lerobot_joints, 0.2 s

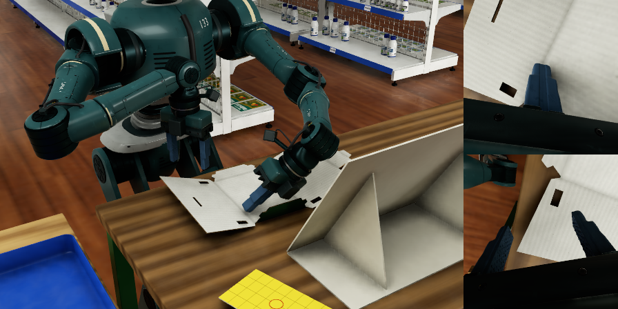R joints 76 42 -75 135 -94 101 -20, 304 -127 70, 1 0 -100, 94 35 2, 75. L joints 71 -2 -70 44 -74 90 -142, 481 -96 17, -46 -51 -73, -8 84 -54, 0. Torso joints 355. Base. Camera 1284 -762 665, -71 55 -45, 62 78 -2
{"right_j1.pos": 76.4, "right_j2.pos": 42.2, "right_j3.pos": -74.5, "right_j4.pos": 134.6, "right_j5.pos": -93.6, "right_j6.pos": 101.2, "right_j7.pos": -20.0, "right_grip.pos": 69, "left_j1.pos": 71.3, "left_j2.pos": -2.0, "left_j3.pos": -70.2, "left_j4.pos": 43.7, "left_j5.pos": -74.1, "left_j6.pos": 89.7, "left_j7.pos": -141.6, "left_grip.pos": 0, "t1.pos": 355.2, "forward.pos": 0.0, "left.pos": 0.0, "turn_left.pos": 0.0}

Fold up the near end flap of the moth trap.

{"right_j1.pos": 79.0, "right_j2.pos": 34.3, "right_j3.pos": -79.2, "right_j4.pos": 131.5, "right_j5.pos": -94.6, "right_j6.pos": 99.4, "right_j7.pos": -0.5, "right_grip.pos": 69, "left_j1.pos": 70.4, "left_j2.pos": -2.6, "left_j3.pos": -71.1, "left_j4.pos": 42.5, "left_j5.pos": -75.1, "left_j6.pos": 89.2, "left_j7.pos": -142.2, "left_grip.pos": 0, "t1.pos": 355.4, "forward.pos": 0.0, "left.pos": -0.1, "turn_left.pos": 0.0}
